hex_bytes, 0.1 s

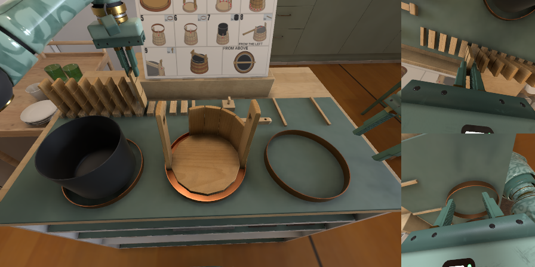R 385 310 219, -33 94 -1, 4 0 -100, 60. L -191 258 427, 4 100 -7, -99 4 -10, 9. Base. Camera 413, 0 78 62, 100 0 0

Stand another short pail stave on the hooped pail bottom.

80080080080080080074A87A7B57CD7F17D7635FF7800800800
